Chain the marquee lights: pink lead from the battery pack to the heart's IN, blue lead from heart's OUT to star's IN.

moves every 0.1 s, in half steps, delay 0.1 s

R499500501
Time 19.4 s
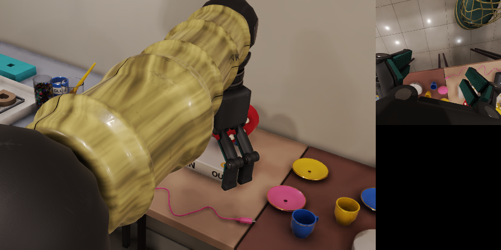C531 R516613408500600501445499584112e478546294

B500500504
B500500514
B500500527
R500498506 B500500539
R500498506 B500500550
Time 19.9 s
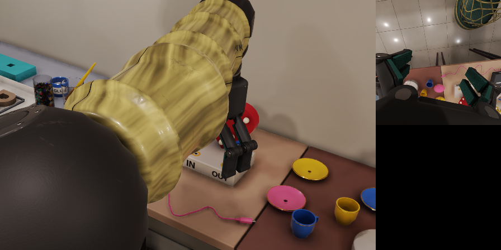C531 R515613418500600501441499581112e482546300

B500500560
R498500504 B500500567
B500500572
B500500574
B500500573
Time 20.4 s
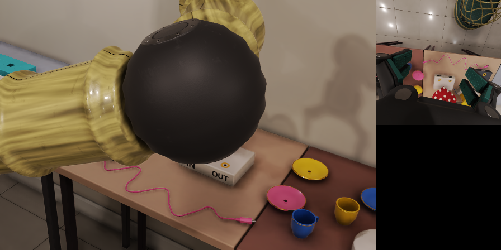C531 R507613461500600501423499564112e503545336

B500500570
B500500563
B500500555
B500500545
B500500533
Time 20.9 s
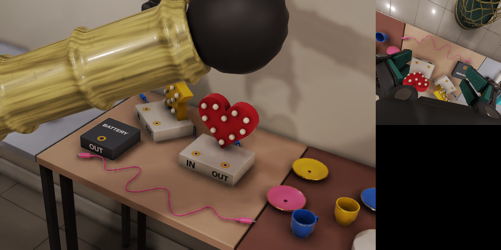C531 R489613500500600501410500543112e515545380

R500498497 B500500521
hold
R500500494
hold
hold
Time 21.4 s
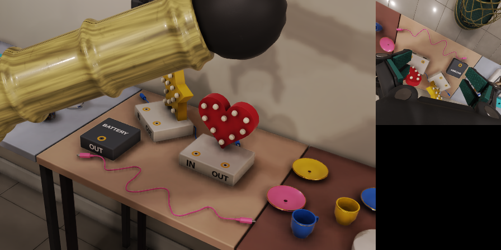C531 R484613506500600501408499538112e517545391

hold
R491514502499492496500
R484534503499484493500
R474560510498478491500
R465578515495476494500e498494552
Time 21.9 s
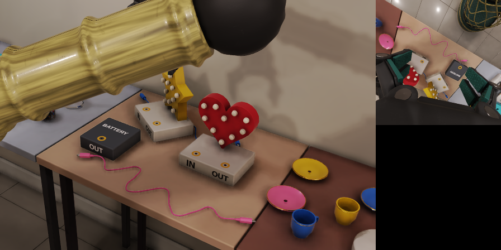C531 R482618507503600500405503531112e517545393

R461586516493478498500e501500564
R461586516494482500460e499502565
R459586515496484501460e498502566
R459584515496486504460e496510571
R459586517496488504460e496512573
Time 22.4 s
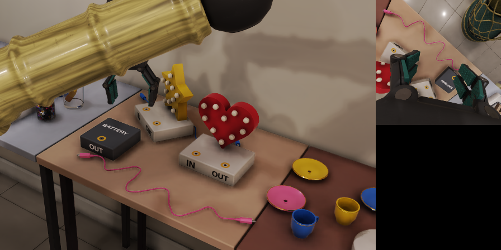C531 R471643511505600495401506512075e516544411

R459586520497490503460e494516575
R459584520498494504462e493520576
R458586519497496505500e493524576
R461584519498496504500e492528572
R461586519500498506500e490534570
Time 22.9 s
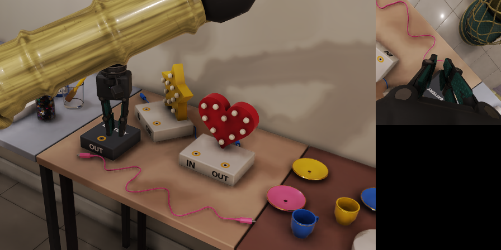C531 R460667517502600491400503504018e514548433

R461586519500502506500e489536572
R465584518500504503500e486538571
R475568514499504501500e488534556
R485548508499504501500e492526536
R493524504500504500500e496516520
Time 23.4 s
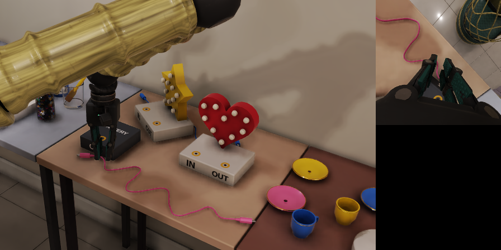C531 R451689522499599488400500506018e511558453

R497508500e501502501
R499500501
hold
hold
R501500499
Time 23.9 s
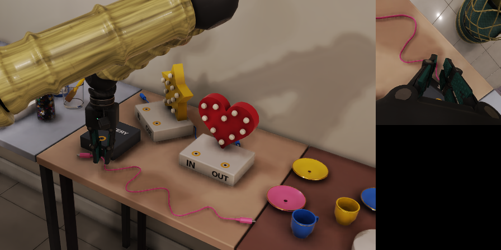C531 R451691522499599489400500507018e510559455

hold
hold
R497498500
hold
R497498500
R497498500
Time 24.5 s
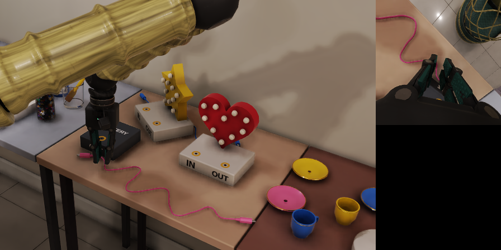C531 R451691522499599489400500507018e510559455

hold
hold
R497514500
R497528500
R499532501
R499528501e502516509
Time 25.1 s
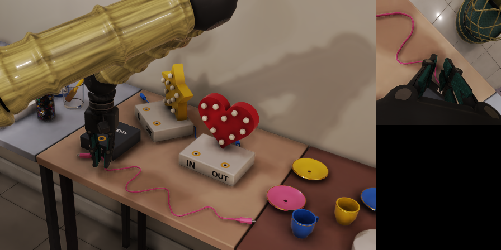C531 R450695522499599489400500507018e510561457

R499522499e504516504
R500514500
R499506501
R499504501
R500504500500500500482
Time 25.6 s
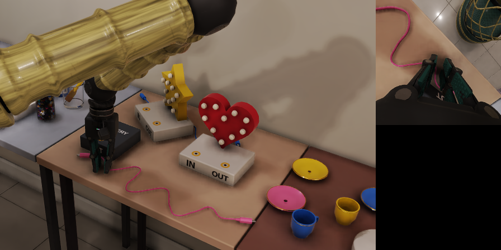C531 R450699522499599489400500507018e509564459

hold
R499504501
hold
R500500500
hold
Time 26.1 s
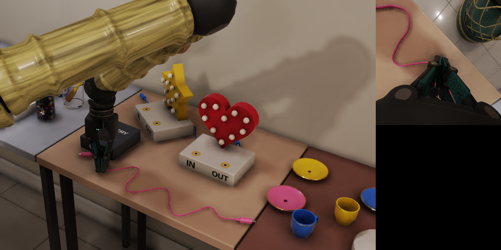C531 R450699522499599489400500507002e509564459

hold
hold
R495494486
R492488473
R486486464e508490479
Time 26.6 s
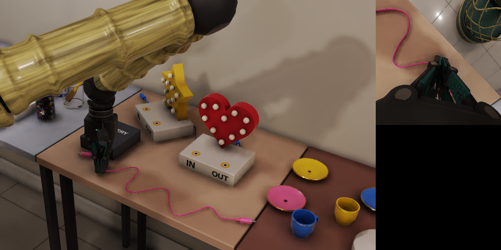C531 R450698520499599489400500507002e510563459

R484488458e510494478
R484496455e508496479
R485502457
R488506465
R490506477500500500516
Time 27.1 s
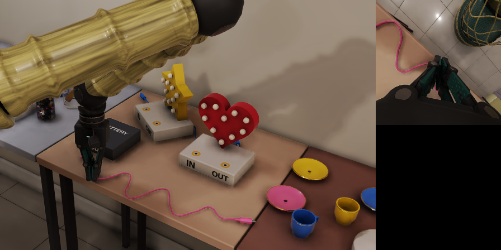C531 R446697509499599489400500507002e512561453

R495504488
R497500497
hold
hold
hold
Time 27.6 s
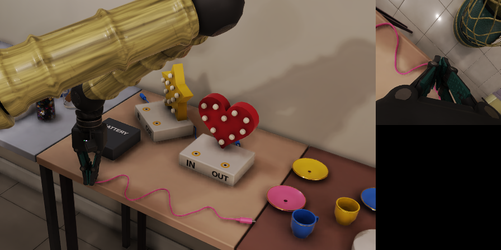C531 R445698506499599489400500507010e512561452

hold
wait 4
R500500500
R503502500
hold
hold
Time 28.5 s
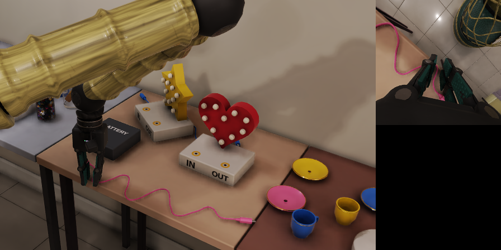C531 R445698506499599489400500507018e512561452

hold
R498486504500490500516
R500474508503480500500e504488486
R498472515504474502500
R496478520505468503500
R493488528505466503500
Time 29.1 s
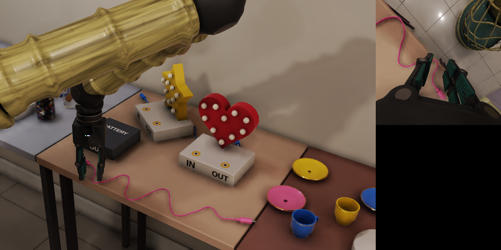C531 R445694508500600491400499494034e512560451

R490494531505466503500
R490496531505466503500e495506515
R491496526505466503500
R493496525507466505500
R491496526508468503500
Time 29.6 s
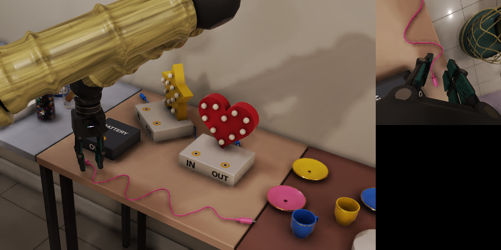C531 R443692516499600496408498462034e511559454

R491496526507468502500e497504508
R493498525506466500500e497506508
R496502522504466502500
R498506518504466502500
R499508511503474500500
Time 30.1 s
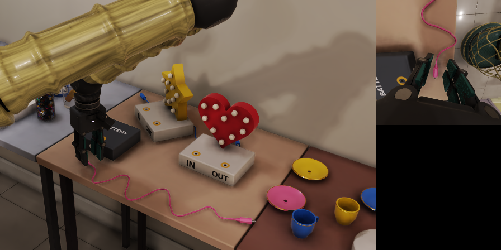C531 R441691523498600501425499434034e509559456

R500508506501482499500
R500504503501490499500
R500502500
hold
hold
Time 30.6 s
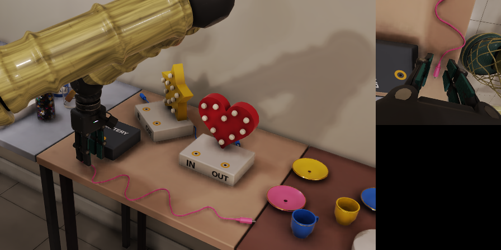C531 R441693525498600502436500423034e509560458

hold
R499508499500498500500
R497518497500496500500e502516506
R497522500
R497522500
R499516499
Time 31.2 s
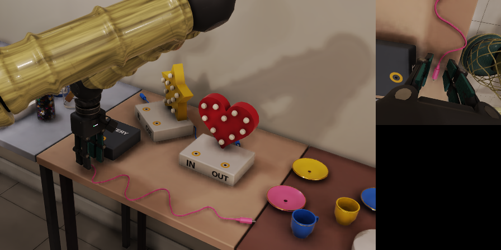C531 R441696525498600502437500422034e509562459

R499510499
R500506500
hold
hold
hold
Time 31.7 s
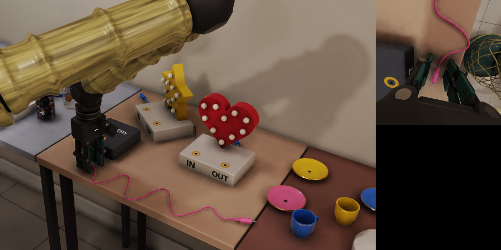C531 R441699525498600502437500422034e509564461

R497502500
R497506500
R500500500
hold
R499500501
hold
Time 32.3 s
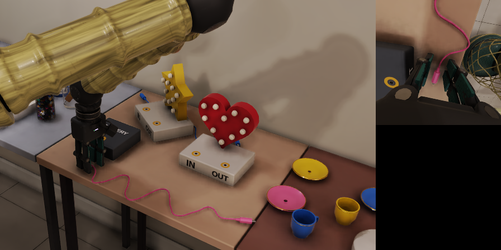C531 R441699525498600502437500422034e508563461

hold
hold
R499500499501498501465
hold
R500500500500500500500
R499500501
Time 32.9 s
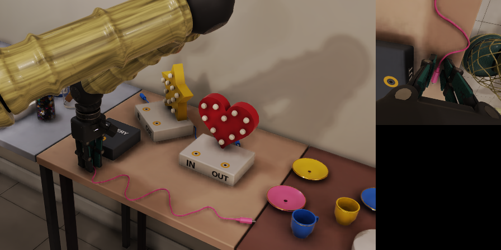C531 R441699524497600503438500422013e509564461

hold
hold
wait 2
R499492501496496490500
R500486503494492481500
R498478507490488474500
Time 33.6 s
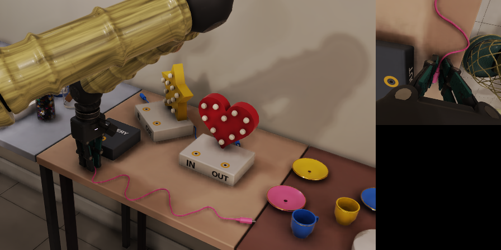C531 R441698525500600502439501421013e507562463

R498474507488486468500e442462565
R500472508486486467500e434460567
R501472510488488468500e430462565
R501470513488488465500
R501468516488488465500
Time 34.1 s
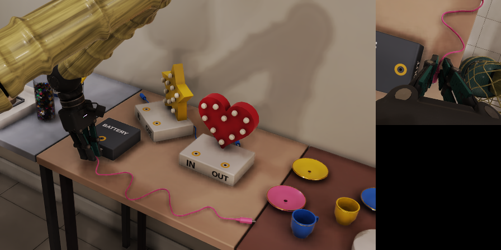C531 R441692527527596493450508414013e492552479

R502468517488488465500
R505468520488488465500e425476554
R509466525488490465500
R510466526488490465500
R511468530486490467500
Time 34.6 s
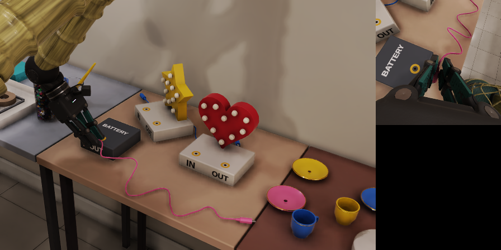C531 R442683532558581487463512408013e470544495

R514472533486490467500e427496544
R512478535488488468500e428506543
R508484533486486467500e422512545
R503488530486488467500
R497494527486490467500
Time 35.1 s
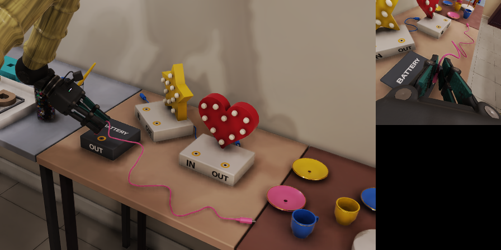C531 R446676540581557485476508403013e449543507

R496498522488490465500
R496500520489490467500e424538541
R495502515491492465500e430546538
R495504512491494465500e430550536
R495506510493494468500e439548530
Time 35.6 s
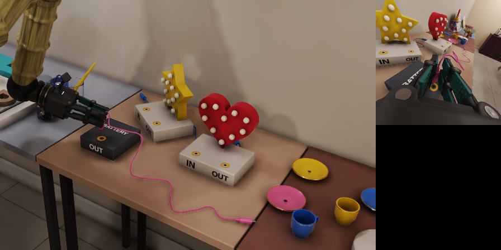C531 R445676546596527487486503401013e428552519

R497506505496496474500
R499504501497498481500
R500504500496498487500
hold
R500502500
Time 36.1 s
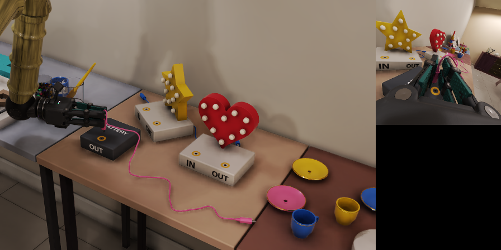C531 R444677548599504490490500401013e415562525

hold
hold
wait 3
R500500497
hold
hold
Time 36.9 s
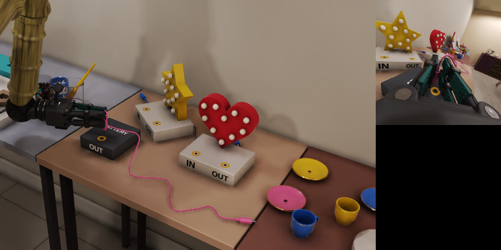C531 R445678547599504490490500401013e415563525

hold
R494504490501500499500
R488510484
R491514487
R496516493e505516503
R497514497
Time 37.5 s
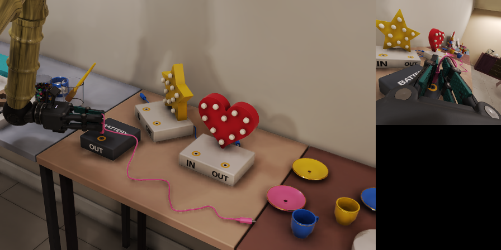C531 R443680545599503490490501401013e414564526

R500512500
R500512500
R499516499
R499520499
R500520500
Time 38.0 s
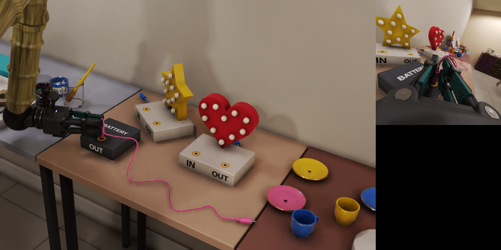C531 R443683545599502490490501401013e414568527

R500514500
hold
hold
hold
R500504497
R499498499
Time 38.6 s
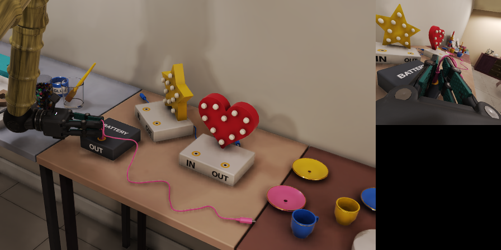C531 R443684545599502490490501401013e413569527

hold
R499498499
hold
hold
R500500500500500500500
hold
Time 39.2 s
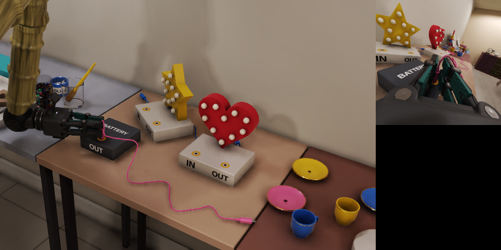C531 R443684545599503490490501401013e413568527

hold
hold
R499500499500500500521
hold
hold
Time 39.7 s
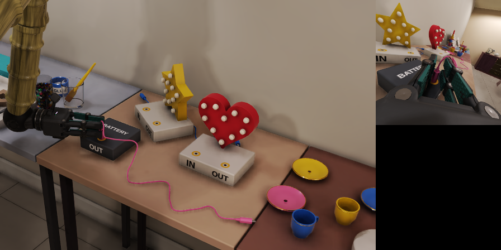C531 R443684545599503490490501401029e413568527

hold
hold
hold
R493490501504504507500
R484478501510508518500
R482470500516512524500
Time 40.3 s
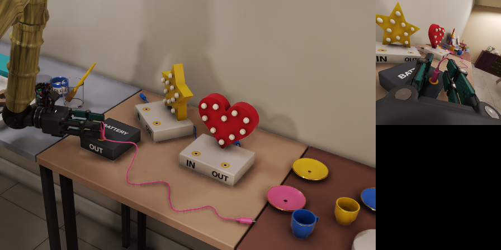C531 R442683545599507488488503401034e414567526

R483466502518514527500e551442473
R487464501520518525500e558444469
R493464501523520523500e553448469
R499464499523522520500e553452469
R504466496522524515500e551460470
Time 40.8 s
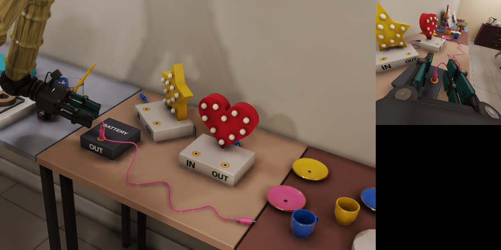C531 R438673545592533478471518406034e427551519

R513470494521526511500e547468472
R520472493521530508500e547472472
R526476487521532503500e545478473
R532480485521530500500e542482476
R537486481520530498500e541486477
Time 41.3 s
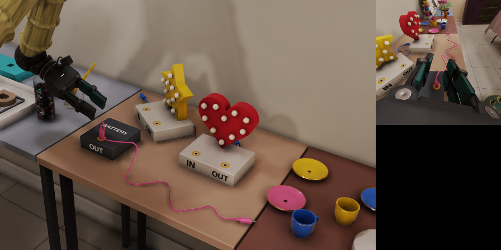C531 R443665543581546462445533423034e440542511

R542488478519532497500e540486475
R545492476517532495500e540490475
R547494474516532494500e541492477
R547496472517532493500e542494476
R551500470517532493500e543494473
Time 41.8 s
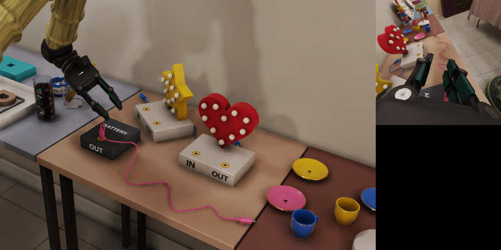C531 R455663536569551448427547449034e451539504

R551502468517532493500e544496471
R554502468517532493500e546494467
R556504466517532493500e547494466
R556506466519530494500e547494463
R556510464519530494500e549492459
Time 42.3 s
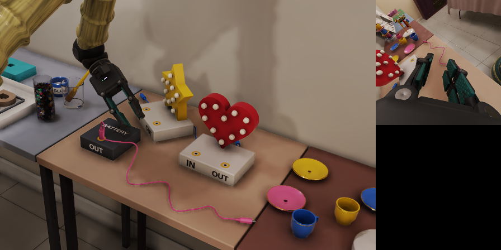C531 R470664527555556438420558483034e464537495

R556510461519530494500e551496458
R556510464519530494500e552494453
R557512462520530493500e550494450
R556514461522530494500e548494446
R556514461522528494500e552494441
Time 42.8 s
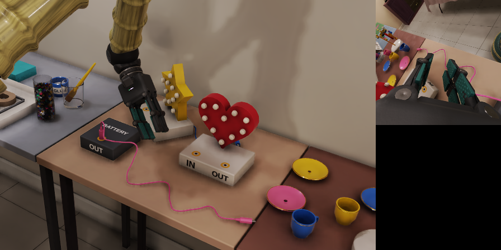C531 R486667517539565436424563517034e478536483

R557512462523528496500
R556514461523528496500
R555516459523528496500e548498433
R555518459523528496500e551500428
R553518458523528496500e548502425
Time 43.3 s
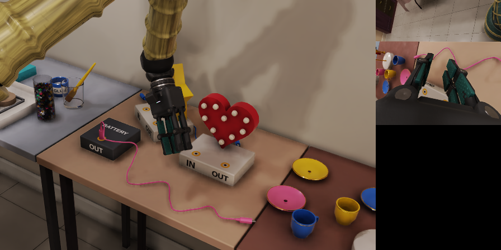C531 R502672506525578442436558550034e492534465

R555518459524526497500e544500423
R552520459524526497500e541502420
R550518460526526496500e540504419
R549520459526526496500e537506416
R546520459526526496500e535508416
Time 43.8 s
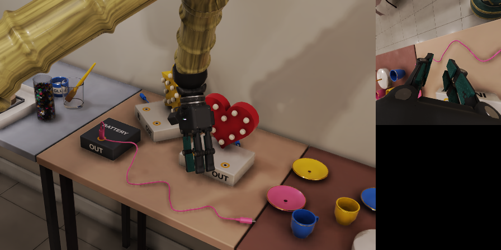C531 R517677494514589457455545577034e504535443

R543522461524526497500e532512418
R543520461524528497500e527512419
R540522461526528496500e525514416
R537522464524526494500e523516418
R536522465523526496500
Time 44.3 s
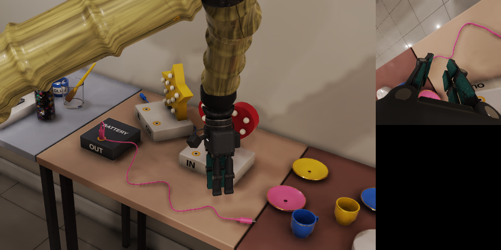C531 R529684483508597476479525595034e512538420

R533522468524528497500
R529524469524528497500
R524524470521526497500e511520437
R518520478517522498500
R511516488513516499500
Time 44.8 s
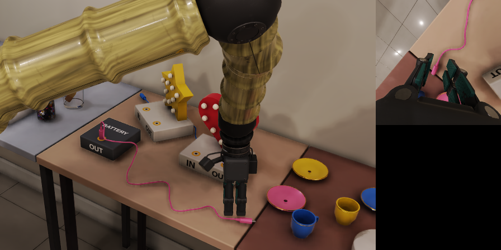C531 R538691475507600496505504600034e516544400

R504508496507508499500
hold
R497500500
hold
hold
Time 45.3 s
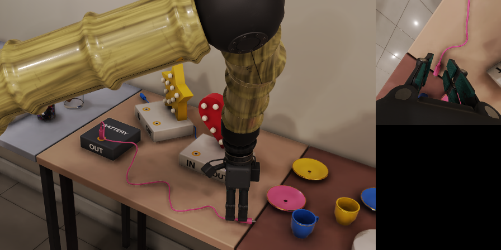C531 R539693474507600500510499599034e517545396

hold
R497508503499502499500
R496518504
R496522504
R497520503
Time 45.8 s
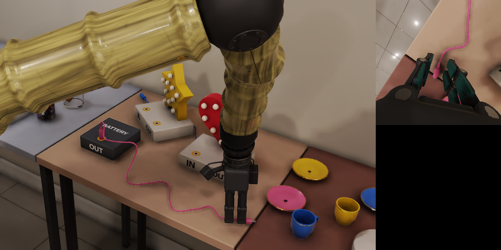C531 R538696474508600499511500599034e517546398

R499514501e505514503
R499510501
R500506500
R500502500
hold
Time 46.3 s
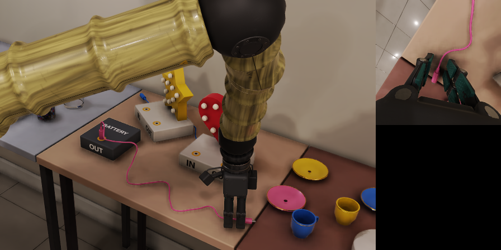C531 R538699475508600499511500599034e518549400

R497498500500502500466
hold
hold
hold
hold
